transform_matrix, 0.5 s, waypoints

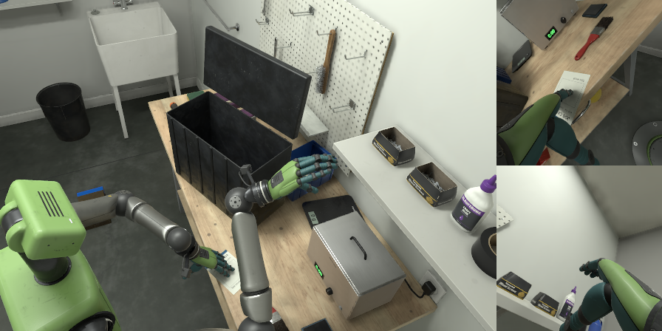R 678 -230 1431, 83 -52 -21, 18 -11 98, 96, tips 15 -13 123, 21 106 124, 4 106 125, -12 107 121, -28 104 102. L 414 -21 915, -21 11 -97, -85 46 24, 96, tips 16 14 123, 24 -135 106, 4 -154 102, -16 -136 106, -37 -121 88. Camera 110 -617 2126, 45 54 -71, 78 -63 2
right matrix: 0.533 0.177 0.827 0.678 0.846 -0.112 -0.521 -0.230 0.000 0.978 -0.209 1.431; gripper: 0.096; thumb: 0.015 -0.013 0.123; index: 0.021 0.106 0.124; middle: 0.004 0.106 0.125; ring: -0.012 0.107 0.121; little: -0.028 0.104 0.102
left matrix: -0.478 -0.853 -0.209 0.414 -0.878 0.464 0.114 -0.021 0.000 0.238 -0.971 0.915; gripper: 0.096; thumb: 0.016 0.014 0.123; index: 0.024 -0.135 0.106; middle: 0.004 -0.154 0.102; ring: -0.016 -0.136 0.106; little: -0.037 -0.121 0.088

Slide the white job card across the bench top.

right matrix: 0.533 0.177 0.827 0.678 0.846 -0.112 -0.522 -0.230 0.000 0.978 -0.209 1.431; index: 0.021 0.106 0.123; middle: 0.004 0.107 0.125; ring: -0.013 0.108 0.121; little: -0.028 0.105 0.102
left matrix: -0.480 -0.847 -0.229 0.398 -0.877 0.463 0.126 -0.015 -0.001 0.261 -0.965 0.927; thumb: 0.016 0.013 0.123; index: 0.025 -0.133 0.109; middle: 0.004 -0.153 0.103; ring: -0.016 -0.135 0.107
